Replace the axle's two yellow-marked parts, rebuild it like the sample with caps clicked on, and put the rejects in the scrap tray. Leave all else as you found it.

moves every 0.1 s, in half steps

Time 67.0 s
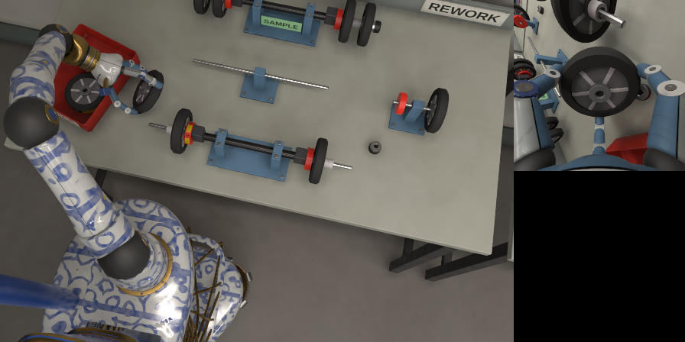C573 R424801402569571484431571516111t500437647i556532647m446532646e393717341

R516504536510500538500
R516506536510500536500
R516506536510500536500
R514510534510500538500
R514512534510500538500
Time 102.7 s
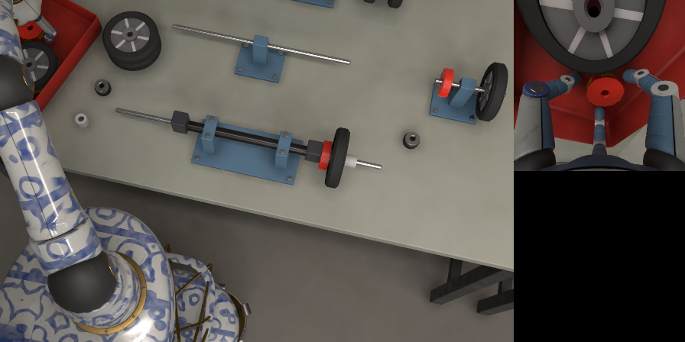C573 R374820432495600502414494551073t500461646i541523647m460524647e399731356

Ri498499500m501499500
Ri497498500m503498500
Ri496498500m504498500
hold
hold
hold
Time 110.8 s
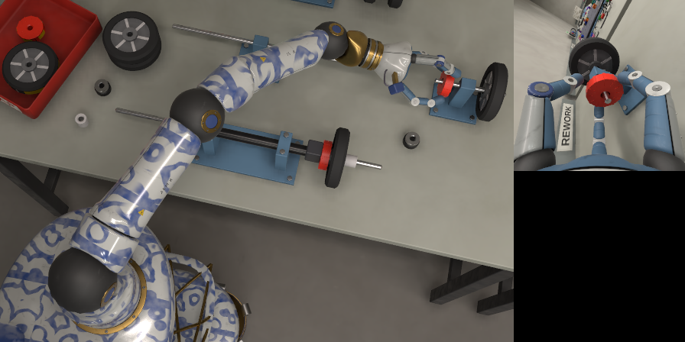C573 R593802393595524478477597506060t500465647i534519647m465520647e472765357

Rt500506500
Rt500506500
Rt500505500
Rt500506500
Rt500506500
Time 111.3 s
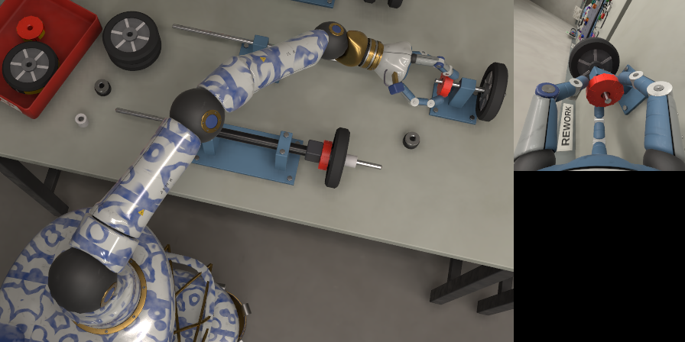C573 R593802393595524478477597506056t500473647i535520646m465520647e472765357

Rt500506500
Rt500503498i495497499m506497498
Rt500509496i487492497m514492496
Rt500515493i479488494m522487493
Rt500516493i478488493m522488493
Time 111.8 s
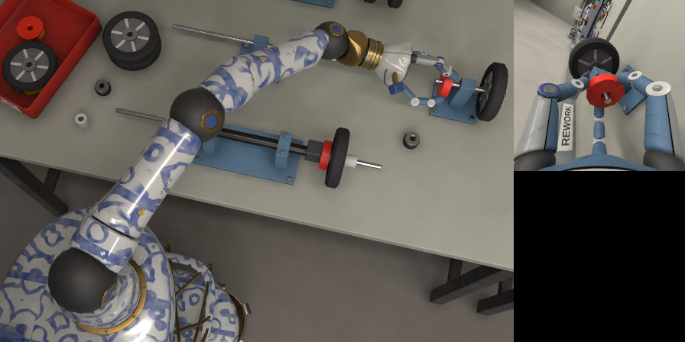C573 R593802393595524478477597506051t500476646i533518646m467518646e472765357

hold
Rm521489493
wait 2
R496500502498498494500
R488500502496498490500
R472500506498500492500
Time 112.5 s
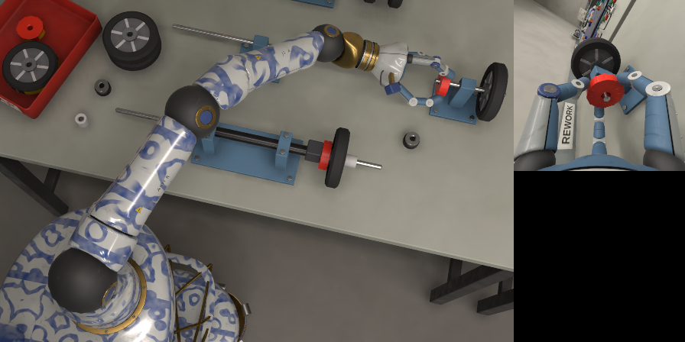C573 R591802393596519479481598504051t500476646i533519646m467519646e470765359

R458498510
R446498512
R438496514500500500500
R430478518
R422462520
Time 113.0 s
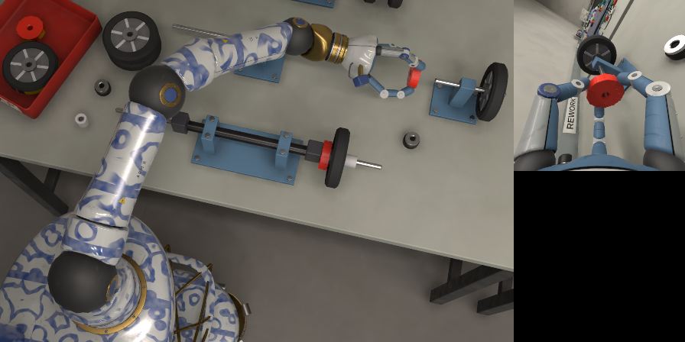C573 R575798397596518479482598504051t500476646i533519646m467519646e455758365

R414450518
R400446524
R400442516e416444500
R402448508
R396454506
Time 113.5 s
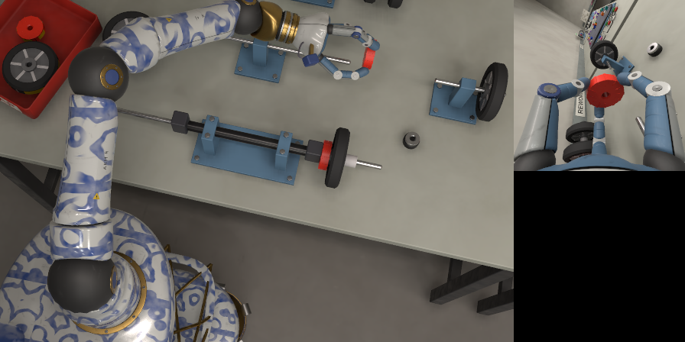C573 R549784401596518480482598504051t500476646i533519646m467519646e433742366

R394458504
R394466502
R392472500
R392478498
R388482496
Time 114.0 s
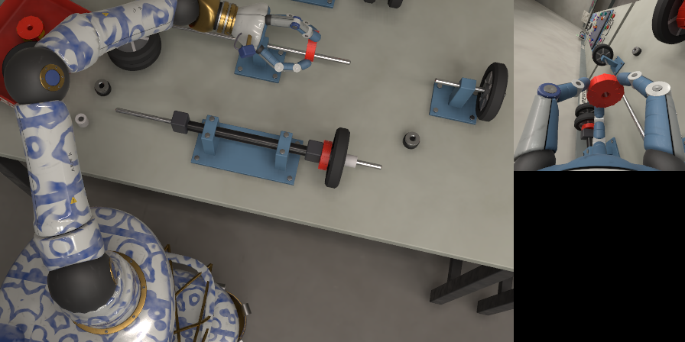C573 R520776400596518480482598504050t500476646i533519646m467519646e413730359

R388486494
R390490492
R390496490e440484466
R388500490e442488466
R388504488e448490468
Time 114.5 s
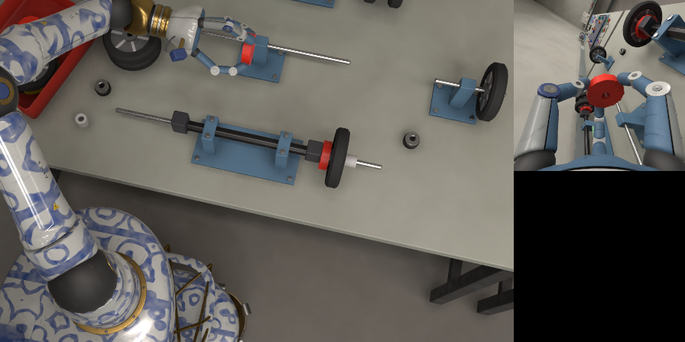C573 R492775398596518480482598504050t500476646i533519646m467519646e396724349

R390508488e452492470
R390514486e454496470
R390518486e454502472
R390520484e456506474
R392524482e458510476
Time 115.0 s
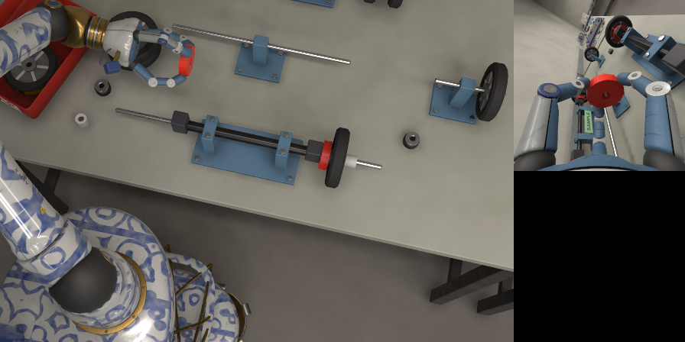C573 R463778393596518480482598504050t500476646i533519646m467519646e383723340

R392530480e458514478
R394534480e458518480
R396538478e460522482
R398542476e460526484
R402548472e460530486
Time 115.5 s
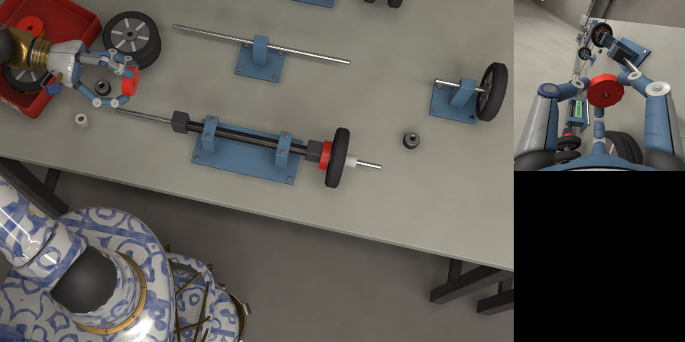C573 R432789386596518480483598504050t500476646i533519646m467519646e372727334

R410554470e462534488
R432552472e470530490
R458546474e478524494
R486532478
R506518486
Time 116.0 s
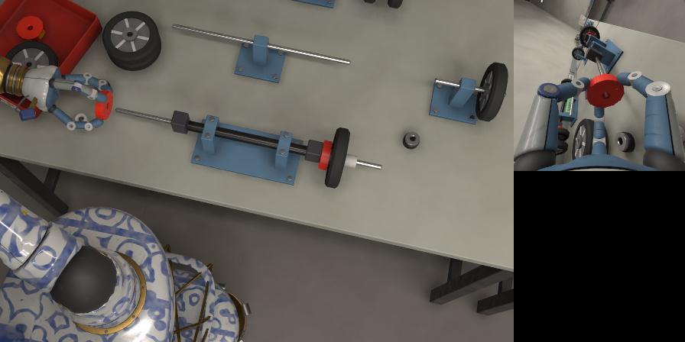C573 R420800379596518479483598504050t500476646i533519646m467519646e365734332

R510508492
R504502498500500502500
R500500500
hold
hold
hold
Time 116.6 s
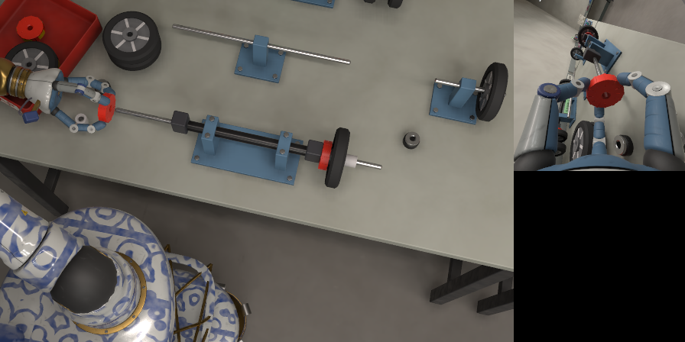C573 R421801378596519479482598504050t500476646i533519646m467519646e365734332

R508500498
R516500496500502500500
R520500496
R518500498
hold
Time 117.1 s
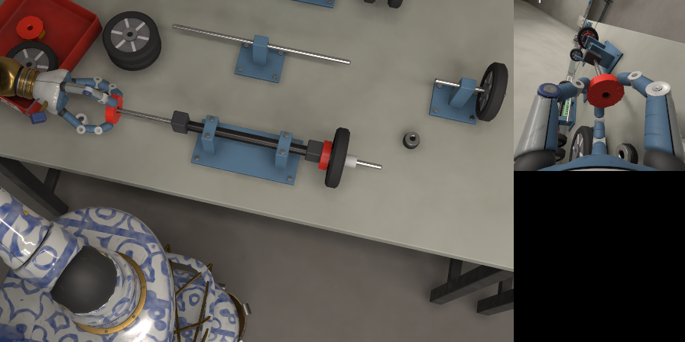C573 R425801378596519478482598504050t500476646i533519646m467519646e366733332

hold
hold
R516500496
R534500490
R546498488
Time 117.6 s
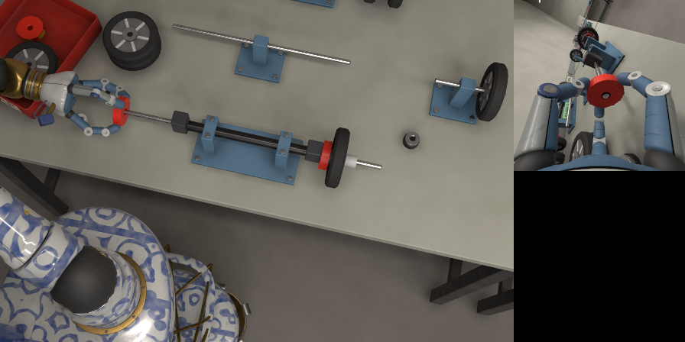C573 R430801377596519478482598504050t500476646i533519646m467519646e367732333

R552500488
R554500488
R554500488
R550500488e506494502
R544500490
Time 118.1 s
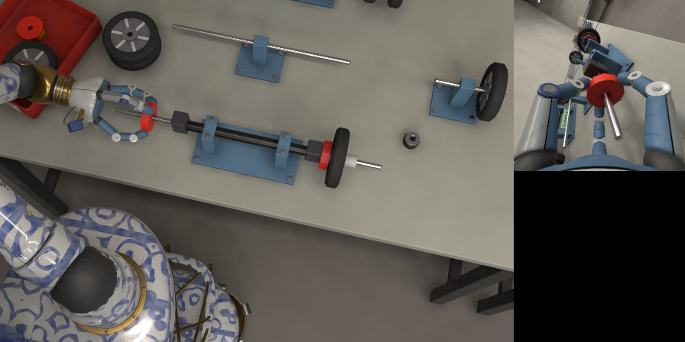C573 R442801374596519478482598504050t500476646i533518646m467519646e370729334

R534500492
R522500494t500512495i484491495m516491495
R512500496t500504499i494497499m506497499
Rt500499500i500501500m499500500
Rt500499500i501501500m499501500
Rt500498500i501501500m499501500
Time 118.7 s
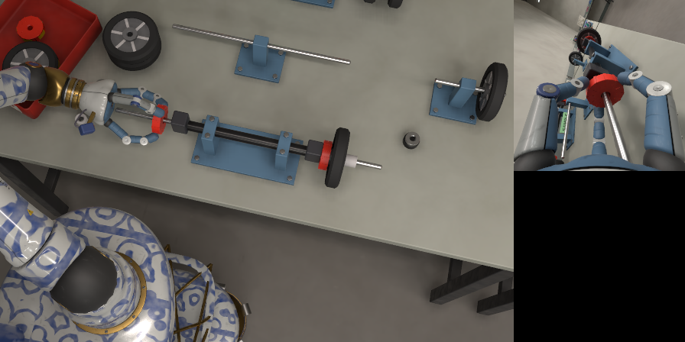C573 R448801372596519478482598504055t500474647i535519646m465519646e371729334

Rt500498500i502501500m499501500
Rt500493500i505503500m496503500
Rt500484500i508505500m492505500
Ri506504500m494504500
Ri502502500m497502500
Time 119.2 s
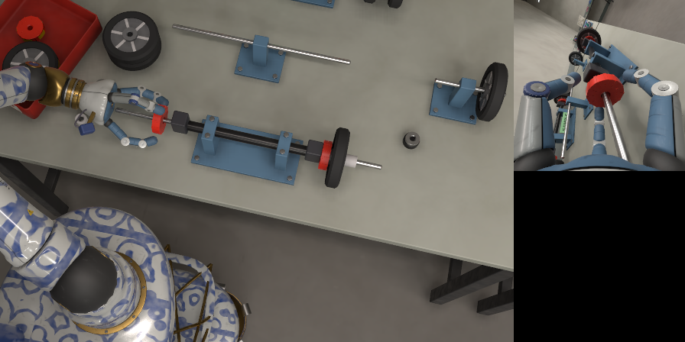C573 R448801372596519478482598504073t500461647i541523646m459523646e371729334

Ri499499500m501500500
Ri497498500m503498500
Ri496498500m504498500
Rm503498500
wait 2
R482498506
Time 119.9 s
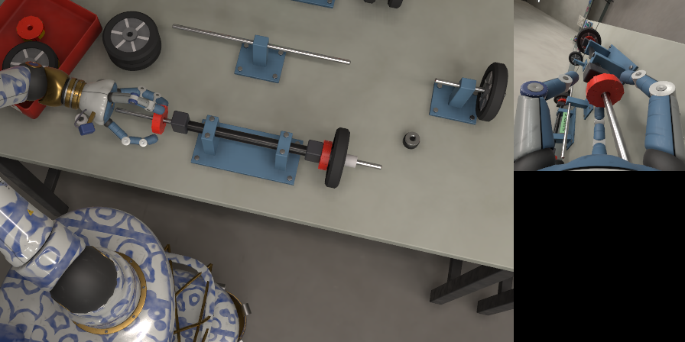C573 R448801372596519478482598504071t500457647i538522646m462522646e371729334

R460498510
R440500514
R428500518
R422500520
R424500518
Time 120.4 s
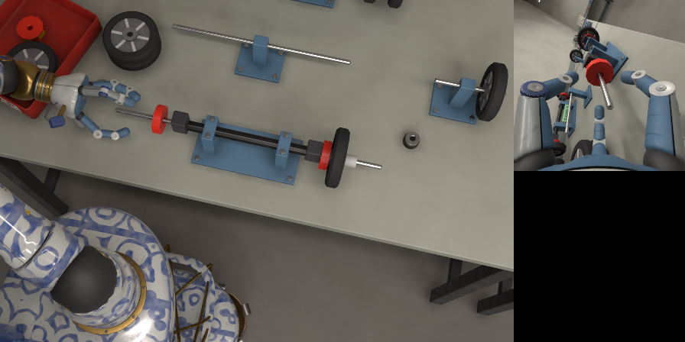C573 R431801376596519478482598504071t500457647i538522646m463522646e368731333

R436498518500500502500
R452496520500500504500t500497500i502501500m498501500e490512498
R476490526502500512500t500491500i507504500m493504500
R494486532504500520500t500486500i512507500m488507500
R506486536508500528500t500483500i515509500m485509500
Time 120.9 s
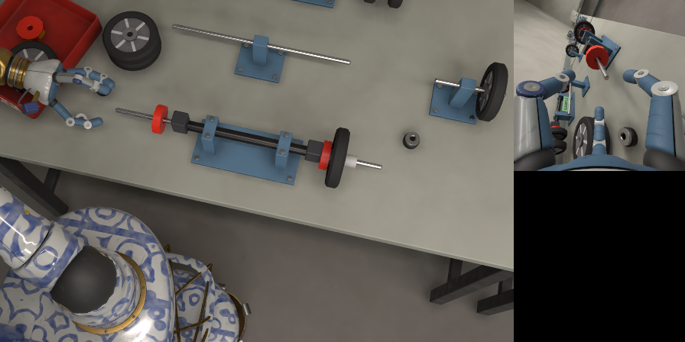C573 R421799383594527479473596506084t500450647i543525647m457525647e368731333

R510486538508500534500t500482500i516509500m484509500
R514488538508500536500t500482500i516509500m484509500
R514488538510500536500
R514488538510500536500
R514490538510500536500
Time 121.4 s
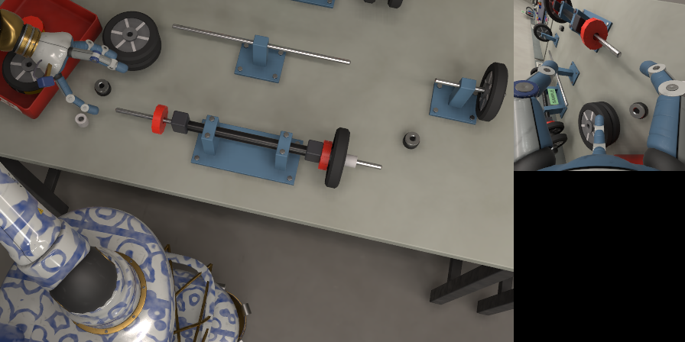C573 R423797393580558482444582513130t500427647i563536647m437536647e381719335

R514492540510500538500
R514492538510498538500
R514492538510498538500
R514492538510500538500
R516494540508500538500
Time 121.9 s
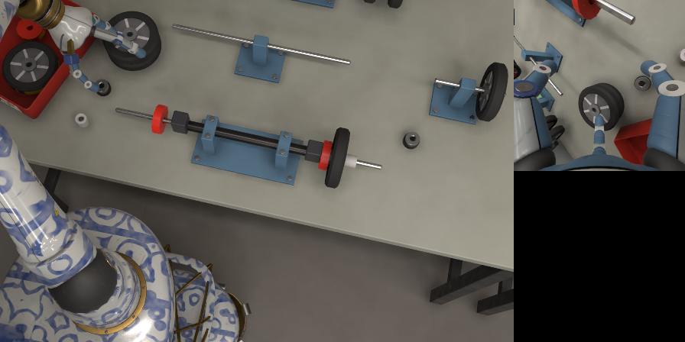C573 R426796404555583488419556519131t500426647i563537647m437536647e395712337

R514496540508500538500
R514498538510500538500
R514498538510500538500
R512500538510500538500
R512504538510500536500
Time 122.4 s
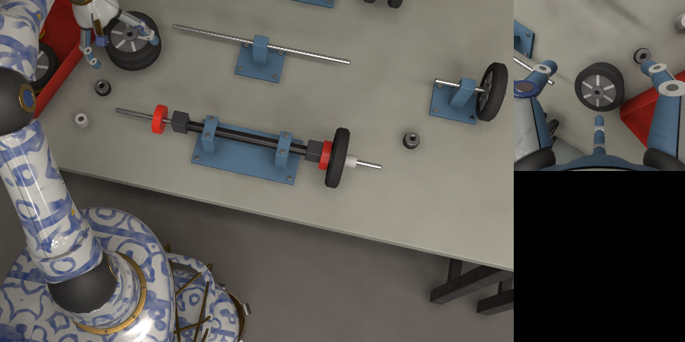C573 R429796415523597494405523522131t500426647i563537647m437536647e409710341

R512508538510500532500
R510514534508500528500
R508522524504500520500e522516520
R504526516504500512500
R502518508502500506500
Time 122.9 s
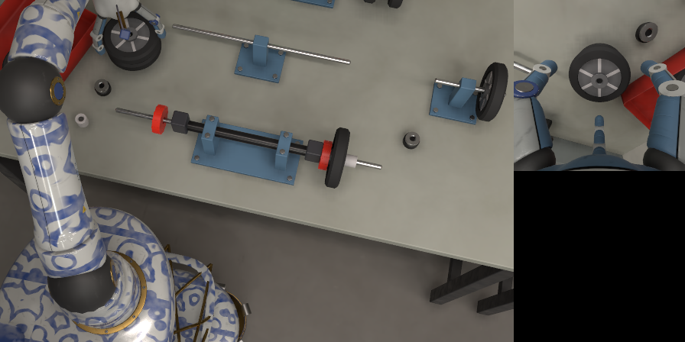C573 R430801423501600500403501523131t500426647i563537647m437536647e417714346

hold
R500500498
hold
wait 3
R500500498
hold
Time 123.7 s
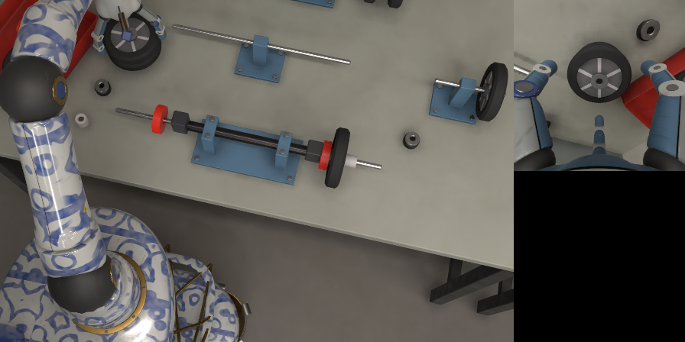C573 R430801423500600500403500523131t500426647i563537647m437536647e417714346

hold
hold
R500512500
R500526500
R500532500
